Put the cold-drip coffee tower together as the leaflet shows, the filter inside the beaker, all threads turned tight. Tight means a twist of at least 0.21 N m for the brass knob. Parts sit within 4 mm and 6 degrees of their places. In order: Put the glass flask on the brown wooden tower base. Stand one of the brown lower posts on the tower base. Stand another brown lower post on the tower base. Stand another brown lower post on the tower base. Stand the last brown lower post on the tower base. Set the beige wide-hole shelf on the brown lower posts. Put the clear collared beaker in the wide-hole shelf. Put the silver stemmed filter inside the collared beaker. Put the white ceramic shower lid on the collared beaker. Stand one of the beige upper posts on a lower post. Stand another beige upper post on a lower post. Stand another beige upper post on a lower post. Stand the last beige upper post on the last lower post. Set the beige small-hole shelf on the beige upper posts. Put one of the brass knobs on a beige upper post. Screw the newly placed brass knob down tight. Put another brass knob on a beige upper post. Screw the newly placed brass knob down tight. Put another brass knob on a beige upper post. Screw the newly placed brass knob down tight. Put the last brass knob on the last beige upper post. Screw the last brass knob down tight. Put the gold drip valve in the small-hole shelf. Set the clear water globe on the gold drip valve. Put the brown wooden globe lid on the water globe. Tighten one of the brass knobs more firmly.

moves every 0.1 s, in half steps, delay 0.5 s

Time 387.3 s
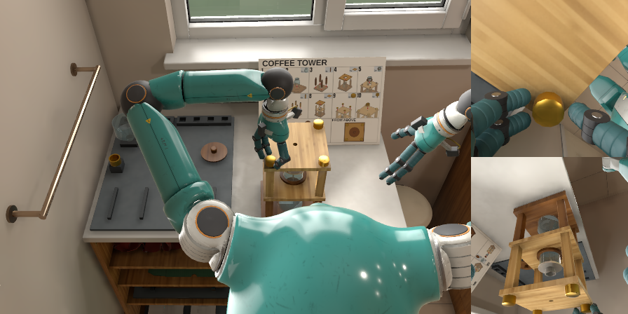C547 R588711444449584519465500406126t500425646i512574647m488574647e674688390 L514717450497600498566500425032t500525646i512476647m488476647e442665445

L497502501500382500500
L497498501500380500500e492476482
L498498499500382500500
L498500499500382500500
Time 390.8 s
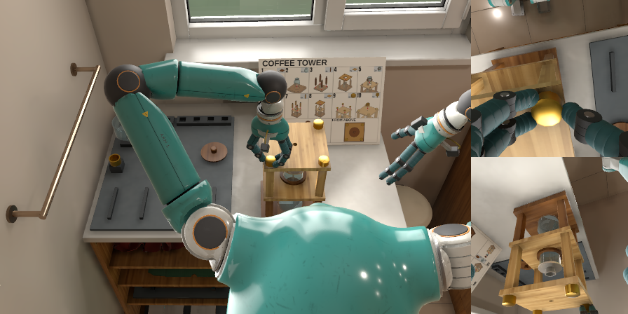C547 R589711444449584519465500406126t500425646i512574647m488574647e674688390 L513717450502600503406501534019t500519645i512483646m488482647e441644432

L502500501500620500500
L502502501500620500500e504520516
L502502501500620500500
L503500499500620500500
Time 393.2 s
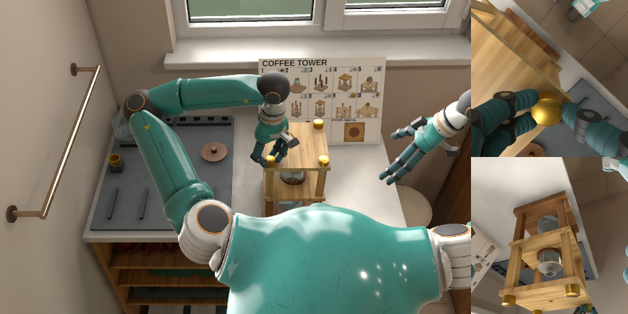C547 R588711444449584519465500406126t500425646i512574647m488574647e674688390 L513718450499600503416501446019t500518645i512483646m488482647e441673448

Lt500505500i500495500m500495500
hold
Lt500502500
hold
L500500500500492500500
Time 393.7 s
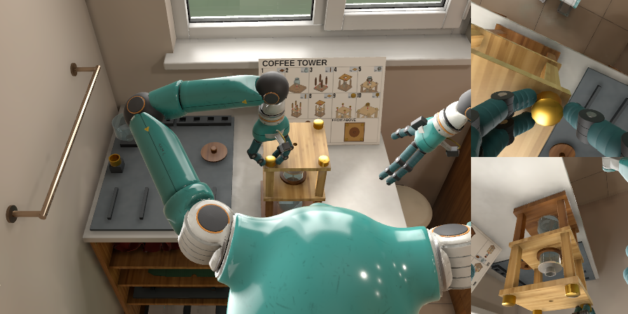C547 R588711444449584519465500406126t500425646i512574647m488574647e674688390 L513718450500600503407501464024t500521646i512480647m488480647e441676449

L500500500500452500500m500500499
L503500499500406500500e503474495
L503500499500384500500
L503498499500380500500
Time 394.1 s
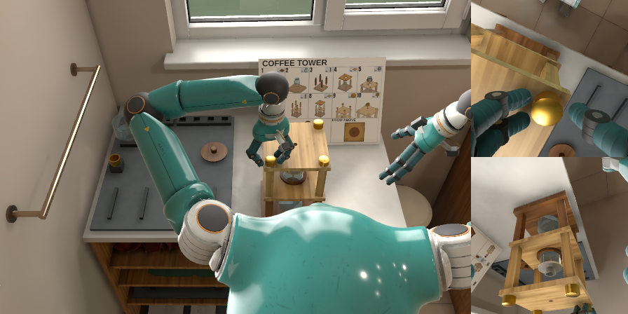C547 R588711444449584519465500406126t500425646i512574647m488574647e674688390 L513718450500600503407501464033t500526646i512476647m488475647e441676449

L502498501500382500500e502474492
L503500502500382500500
L502500501500380500500
L502500501500380500500e499476490
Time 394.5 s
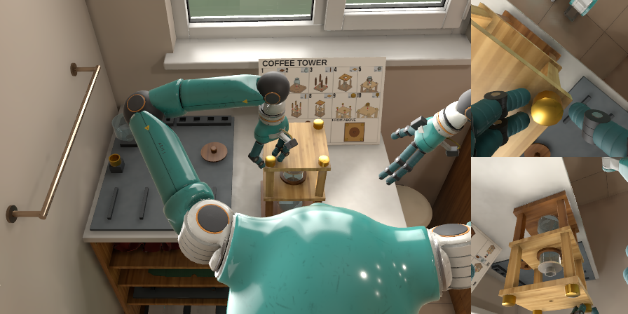C547 R588711444449584519465500406126t500425646i512574647m488574647e674688390 L513718450498600503425501434033t500526646i512475647m488475646e441673448

L501498503501382498500
L501500503501380498500
L501500503500382500500
L499500502500382500500e495476485
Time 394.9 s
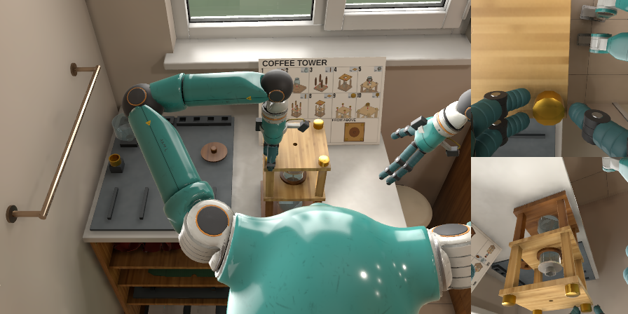C547 R588711444449584519465500406126t500425646i512574647m488574647e674688390 L514717450496600501505501400033t500526646i512475647m488475646e442668447

L499500502500380500500
L499500502500380500500
L497500501500380500500e493480484
L497500501500380500500
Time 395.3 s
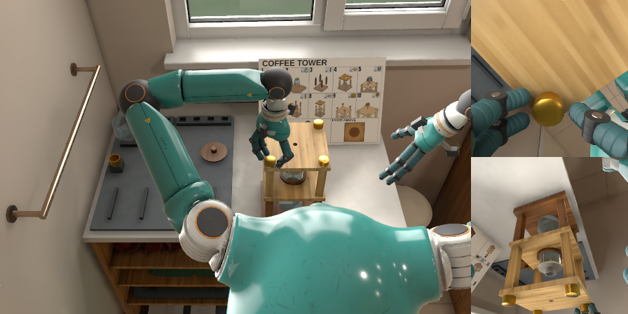C547 R588711444449584519465500406126t500425646i512574647m488574647e674688390 L514717450498600498581501442033t500526646i512475647m488475646e441663445

L497500501500380500500
L497500501500382500500e495474481
L498500499500382500500
L498500499500380500500
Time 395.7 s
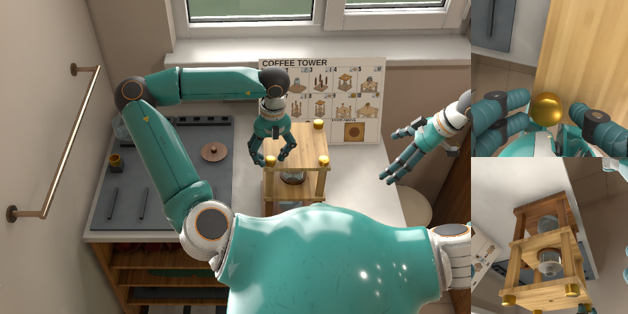C547 R588711444449584519465500406126t500425646i512574647m488574647e674688390 L514717451500600497596501527033t500526646i512475647m488475646e440659442

L497500498500380500500
L498500496500380500500e501474482
L499500497500382500500
L501500498500382500500
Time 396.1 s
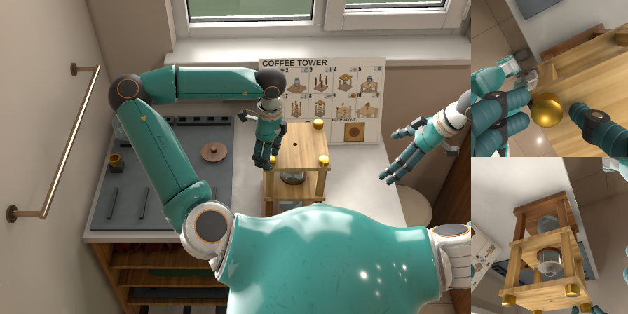C547 R588711444449584519465500406126t500425646i512574647m488574647e674688390 L514718451503600498539501592033t500526646i512475647m488475646e439654438

L499500497500380500500
L499500497500388500500e514472485
L501500498500430500500
L503500499500476500500
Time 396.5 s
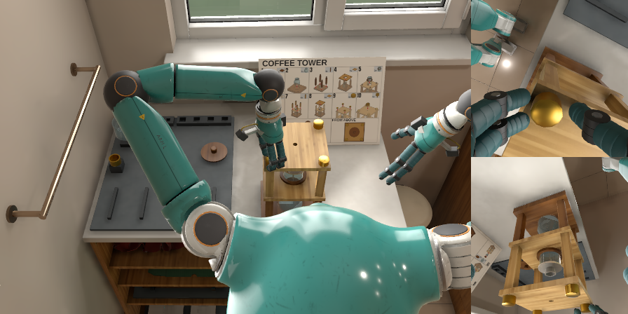C547 R588711444449584519465500406126t500425646i512574647m488574647e674688390 L513718450503600501452501588033t500526646i512475647m488475646e439649434

L500500500
L499500502500500500500
Lt500497500i500503500m500503500
L498498499t500496499i500503499m500502500
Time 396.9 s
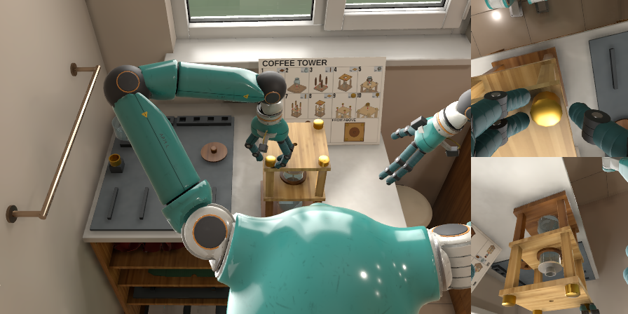C547 R588711444449584519465500406126t500425646i512574647m488574647e674688390 L513718450501600503402501520033t500526646i512475647m488475646e441644431

Lt500497500i500503500m500502500
Lt500495500i500505500m500504500
hold
Lt500495500i500505500m500504500
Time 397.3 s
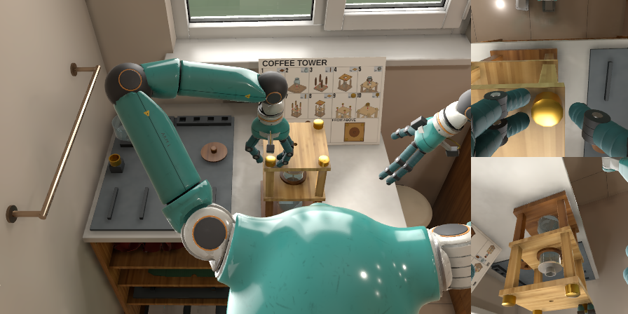C547 R588711444449584519465500406126t500425646i512574647m488574647e674688390 L513718450501600503400501509033t500526646i512475647m488475646e442643431

Lt500495500i500501500m500499500
Lt500495498i500504499m500503499
Lt500490496i500508497m500508498
Lt500486493i500513495m500512496
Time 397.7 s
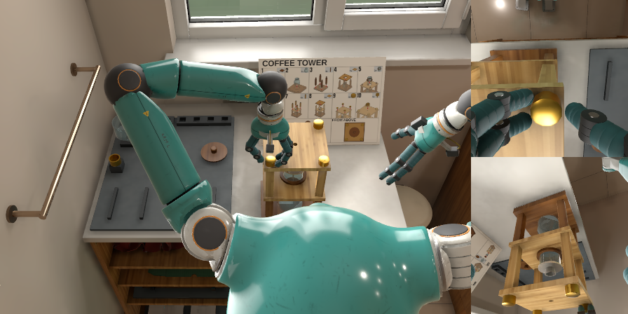C547 R588711444449584519465500406126t500425646i512574647m488574647e674688390 L513717450501600503400501509026t500522645i512479647m488478646e442643431

L500500500500508500500t500487494
L500500500500546500500t500486495m500512497
L499500502500588500500m500511497
L498500503500608500500i500512496
L500500504500612500500e493522512
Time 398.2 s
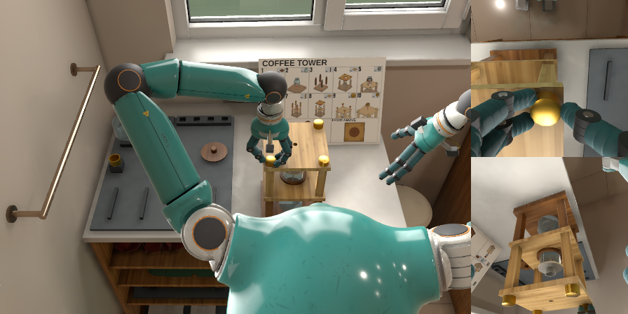C547 R588711444449584519465500406126t500425646i512574647m488574647e674688390 L513717450501600503400501509020t500518645i512481647m488480646e442643431

L501500503500612500500
L501500503500612500500
L501500503500612500500
L501500503500614500500e501520514
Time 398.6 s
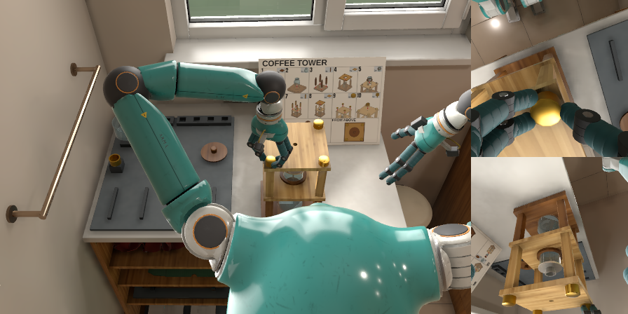C547 R588711444449584519465500406126t500425646i512574647m488574647e674688390 L513717450502600503414501551019t500517645i512482646m488481646e440645432

L502500501500612500500
L502500501500612500500
L502500501500614500500e510516515
L502500501502612501500
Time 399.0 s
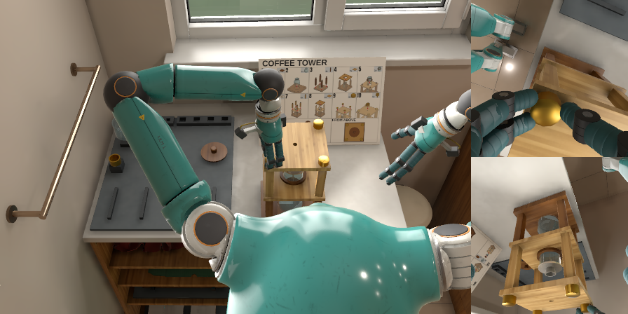C547 R589711444449584519465500406126t500425646i512574647m488574647e674688390 L513717451504600500481501598019t500517645i512482646m488481646e438651435

L503500499502612501500
L503500499500612500500
L501500498498612499500e506518513
L501500498500612500500
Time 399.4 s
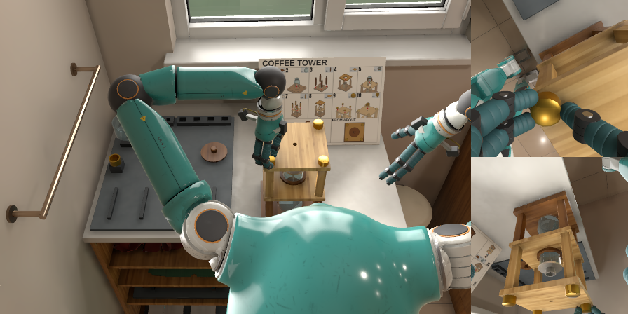C547 R589711444449584519465500406126t500425646i512574647m488574647e674688390 L514717451502600497561501579019t500517645i512482646m488481646e439656439

L501500498500614500500
L501500498500606500500e506516510
L500500500500566500500
hold
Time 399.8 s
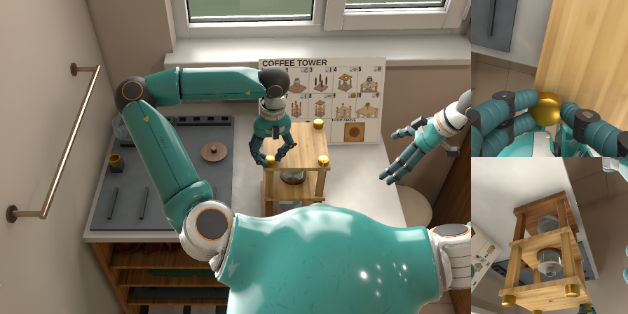C547 R588711444449584519465500406126t500425646i512574647m488574647e674688390 L514717451499600497600501508019t500517645i512482646m488481646e440660442

L499500502500504500500
hold
hold
Lt500482492i500513496m500514495
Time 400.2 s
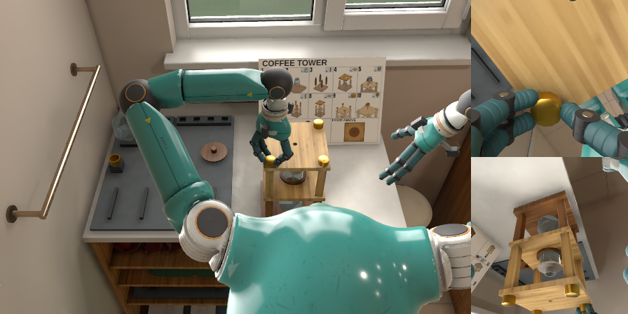C547 R588711444449584519465500406126t500425646i512574647m488574647e674688390 L514717450497600498576501435019t500517645i512482646m488481646e442664445

L500500500500502500500t500473485i500521491m500522491
L500500500500512500500t500469482i500524490m500525489
L500500500500528500500t500469482i500525489m500525489
L500500500500560500500
L498500499500586500500
L498500499500582500500e500510504
L500500500500566500500
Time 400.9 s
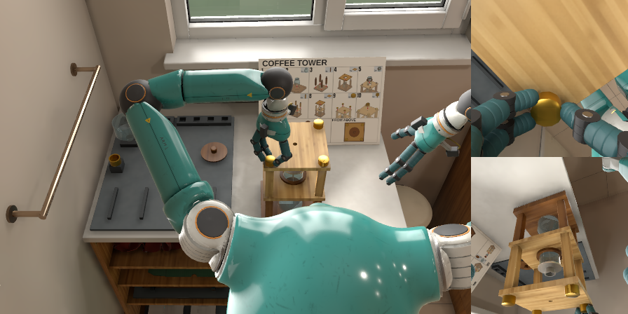C547 R588711444449584519465500406126t500425646i512574647m488574647e674688390 L514718450497600498573501432018t500517645i512483646m488481646e442664445

L500500500500552500500
L500500500500544500500
L498500499500538500500
L497500501500534500500
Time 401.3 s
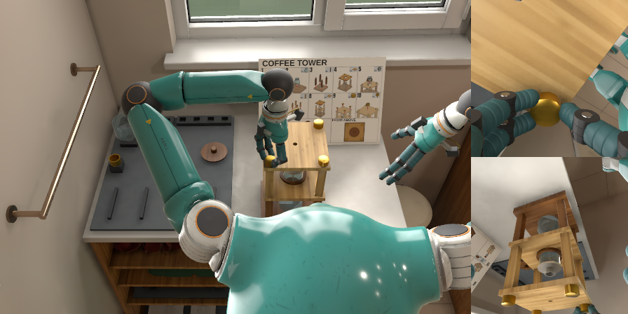C547 R588711444449584519465500406126t500425646i512574647m488574647e674688390 L514718450497600499540501408017t500516645i512483646m488481646e442667446

L497500501500530500500
L500500500500526500500
L500500500499522502500i500523490m500526488
L499500502499518502500
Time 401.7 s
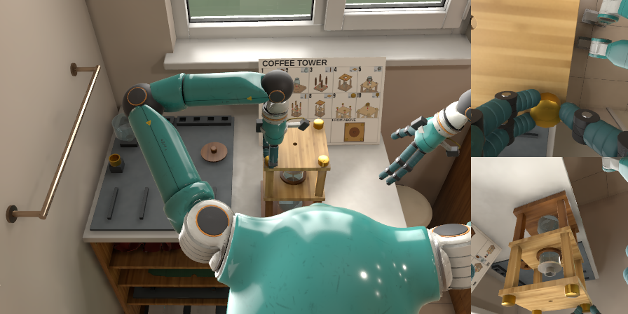C547 R588711444449584519465500406126t500425646i512574647m488574647e674688390 L514718450497600501499501400016t500516645i512484646m488481646e442668447

L499500502498512499500
Li500520491m500527488
L497500501500502500500
hold
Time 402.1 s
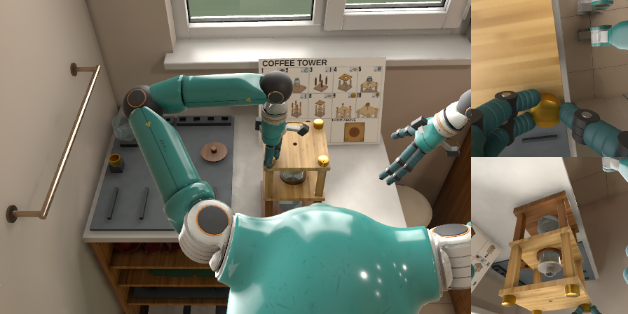C547 R588711444449584519465500406126t500425646i512574647m488574647e674688390 L514718450497600502477501403016t500516645i512484646m488481646e442670448

L497500501500502500500
L497500501500512500500e499496497
L497500501500522500500
L497500501500524500500
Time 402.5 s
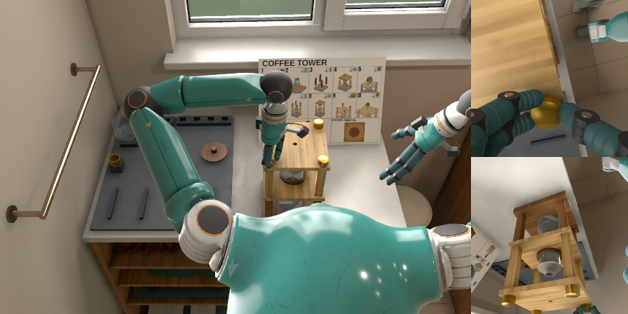C547 R589711444449584519465500406126t500425646i512574647m488574647e674688390 L514718450497600502468501405015t500516645i512487645m488481646e442671448

L497500501500522500500
L496500502499518502500t500470483i500516492m500529486
L496500502499514502500
L496498502500508500500i500510496m500531486
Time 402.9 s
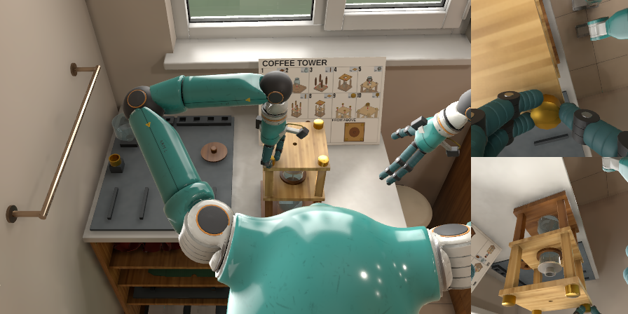C547 R589711444449584519465500406126t500425646i512574647m488574647e674688390 L514718449497600502463501407015t500516645i512487645m488481646e442670448

hold
hold
Lt500485493i500505498m500517494
Lt500501500i500501500m500501500
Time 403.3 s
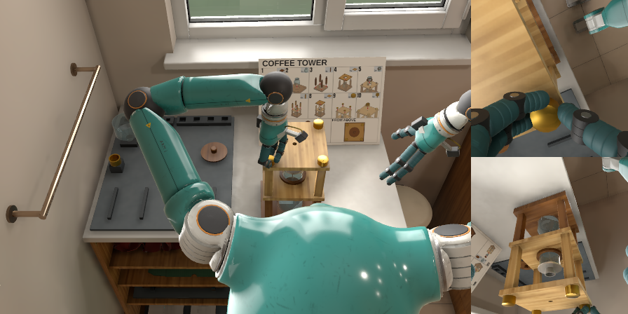C547 R589711444449584519465500406126t500425646i512574647m488574647e674688390 L514718449498600502450501414012t500515644i512492643m488479647e442671448

Lt500502500i500499500m500499500
Lt500502500i500498500m500498500
Lt500502500i500496500m500497500
Lt500506500i500488500m500494499
Lt500509500i500484501
Lt500507501i500483502m500498500
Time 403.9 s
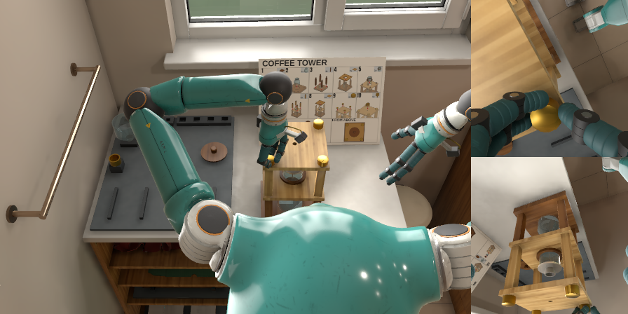C547 R589711444449584519465500406126t500425646i512574647m488574647e674688390 L514718449498600502447501415015t500517644i512491644m488478647e442671448

Lt500503501i500489502m500501500
L500500500i500497501m500502500
Li500502501
hold
Lm500501500
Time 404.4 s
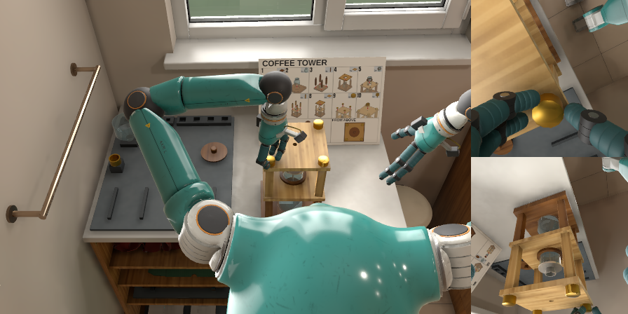C547 R588711444449584519465500406126t500425646i512574647m488574647e674688390 L514717449498600502447501415029t500523645i512481645m488473646e442671448

Li500501500
hold
L500488500
L500470500t500501500
L500464500500494500500
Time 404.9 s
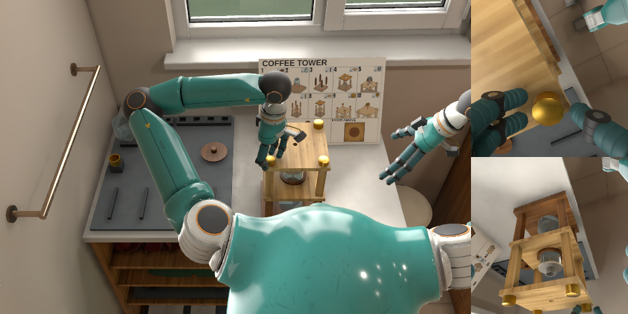C547 R588711444449584519465500406126t500425646i512574647m488574647e674688390 L514717450498600502448501415035t500526646i512474647m488474646e441671448

L501472503500480500500
L502484508499468502500
L503490511497462501500
L505492519498454499500e505486496
L504494528498442499500e506484497
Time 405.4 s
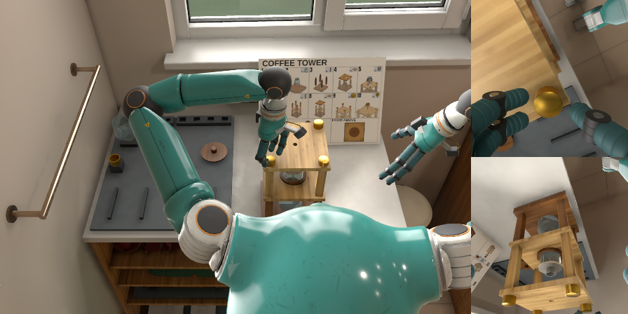C547 R588711444449584519465500406126t500425646i512574647m488574647e674688390 L514713450498600502448501415035t500526646i512474647m488474646e442670448

L506494536499430502500e510486499
L506498545499418502500e512490503
L505496551502412501500e510488499
L500506556500408500500e508494502
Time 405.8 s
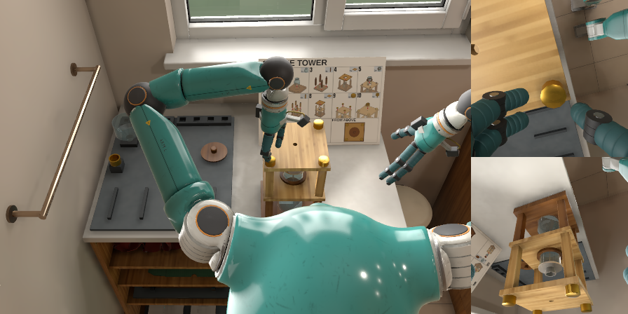C547 R588711444449584519465500406126t500425646i512574647m488574647e674688390 L514710451497600500471499404036t500527646i512474647m488474646e443667447

L499504557502408501500
L496508558502408501500
L497510561504410500500
L498516562504414500500
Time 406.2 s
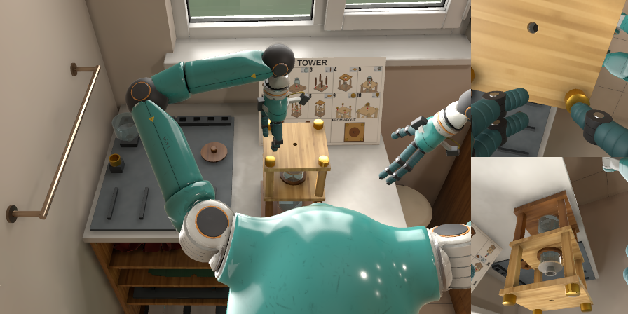C547 R588711444449584519465500406126t500425646i512574647m488574647e674688390 L515709460497600498526499403036t500527646i512474647m488474646e445664447

L501518554504424500500
L501518538505440499500
L500518523505452499500e503498499
L499516513503462499500e499496497
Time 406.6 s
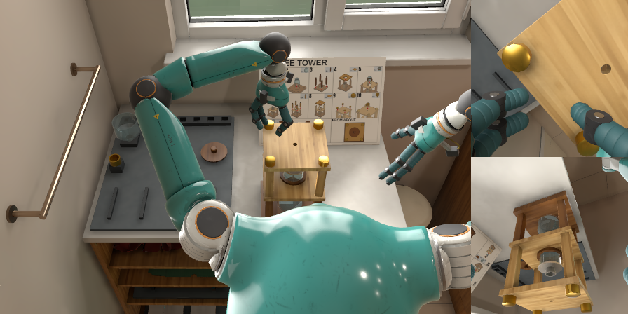C547 R588711444449584519465500406126t500425646i512574647m488574647e674688390 L514710473498600496582500443036t500527646i512474647m488474646e447663448

L500512507503474499500
L501508503500488500500
hold
hold
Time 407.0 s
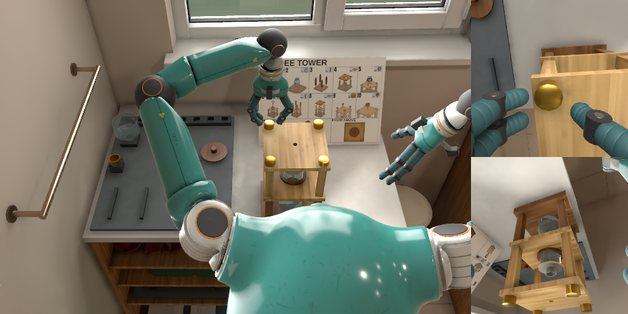C547 R588711444449584519465500406126t500425646i512574647m488574647e674688390 L514714483500600499600500492036t500527646i512474647m488474646e449664449

hold
L501504498t500497499i500502499m500502499
L504508498t500489497i500509498m500508498
Lt500495500i500505500m500504500
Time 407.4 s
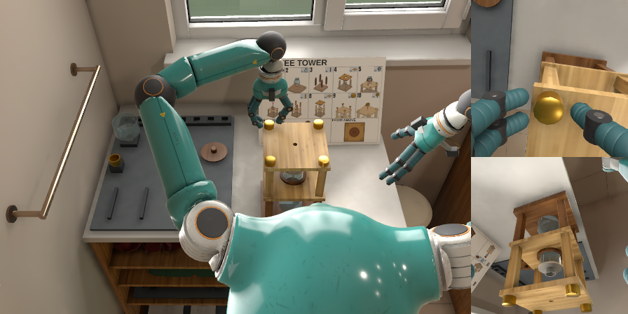C547 R588711444449584519465500406126t500425646i512574647m488574647e674688390 L514716485500600500600500508036t500527646i512474647m488474646e449664449

Lt500497501i500504501m500503501
Lt500498501i500503501m500502501
Lt500496500i500504500m500504500
Lt500496500i500506500m500505500
Lt500494498i500505498m500504499
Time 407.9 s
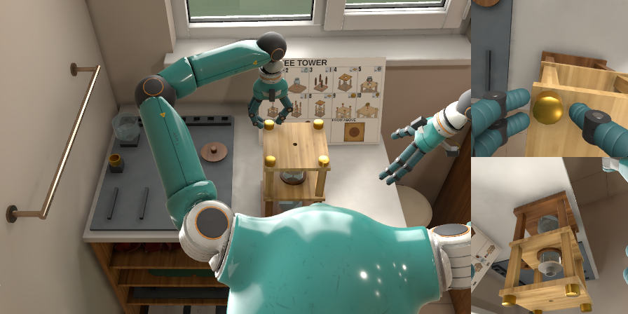C547 R588711444449584519465500406126t500425646i512574647m488574647e674688390 L514717484500600500600500508030t500524645i512477646m488477646e449664449

Lt500482492i500514494m500513495
Lt500471484i500523489m500522490
Lt500469483i500525489m500524489
L500500500500502500500m500525489
L500500500500512500500
L500500500500522500500i500525489
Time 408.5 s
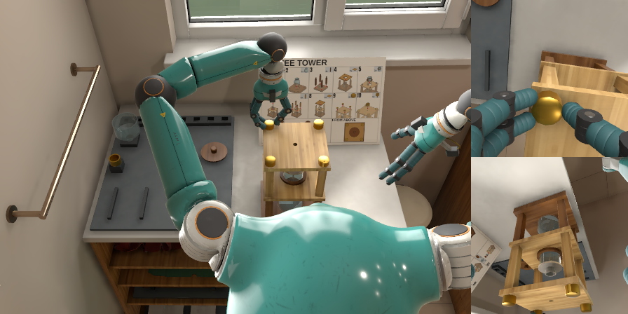C547 R588711444449584519465500406126t500425646i512574647m488574647e674688390 L514717484500600500600500508019t500518645i512483646m488481646e449664449

L500500500500528500500
L498502499500530500500
L499510497500528500500t500478487i500521490m500522490
L499510497499524502500
L499510497499520502500
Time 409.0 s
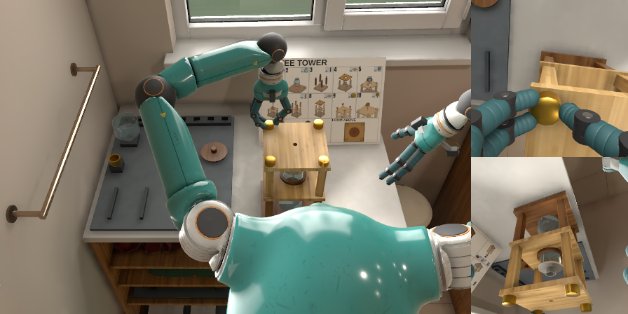C547 R588711444449584519465500406126t500425646i512574647m488574647e674688390 L515717484500600500600500504017t500516644i512483646m488482646e449665449

L501510498499516502500
hold
hold
Lt500477487m500522490
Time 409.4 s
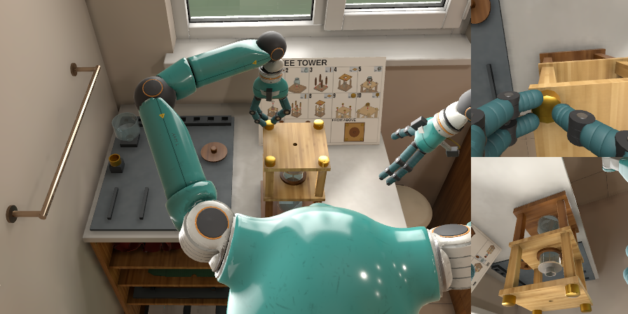C547 R588711444449584519465500406126t500425646i512574647m488574647e674688390 L515716484501600501599500484009t500511642i512486645m488484645e449665449

Lt500485493i500515494m500515494
Lt500501500i500501499m500502499
Lt500513503i500491501m500492501
Lt500516504i500489501m500491501
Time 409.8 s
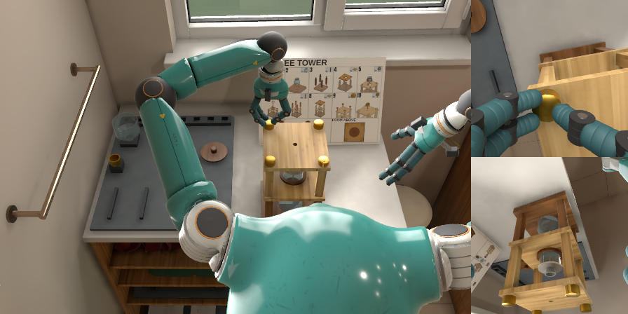C547 R588711444449584519465500406126t500425646i512574647m488574647e674688390 L515716484500600500597500475009t500511642i512486645m488484645e449666449

Lt500518505i500488502m500489502
L500504500500502500500t500511502i500492501m500493501
Lt500502500i500498500m500498500
Lt500498499i500501500m500501500
Lt500496499
hold
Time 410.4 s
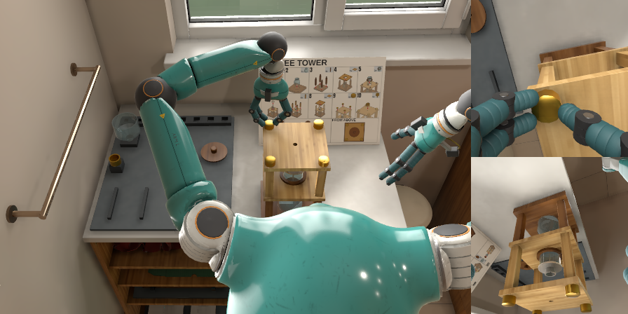C547 R588711444449584519465500406126t500425646i512574647m488574647e674688390 L515717484500600500597500474023t500520644i512480646m488479646e449666450

hold
hold
hold
hold
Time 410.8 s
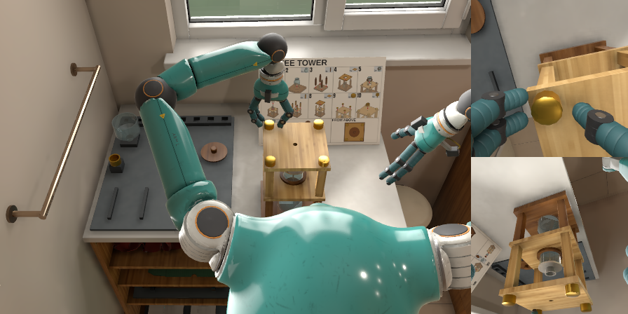C547 R588711444449584519465500406126t500425646i512574647m488574647e674688390 L515717484500600500596500473037t500528646i512474647m488474647e449666450

hold
L499502502t500498500i500502500m500502500
L499504502t500491498i500507498m500508498
Lt500496500i500505500m500505500
Lt500496500i500504500m500505500
Lt500502501i500503501m500499501
Li500504500
Li500505500
Lt500498499i500502499m500502499
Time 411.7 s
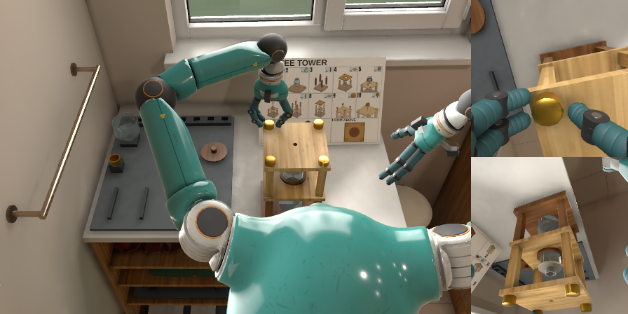C547 R588711444449584519465500406126t500425646i512574647m488574647e674688390 L514718484500600500596500473029t500523645i512477646m488477647e449666450

Lt500487495i500509496m500511496
Lt500479492i500515494m500517494
Lt500484494i500512495m500513496
L500500500500502500500t500482493i500514495m500514495
L500500500500512500500t500479491i500516494m500517494
L501500498500522500500
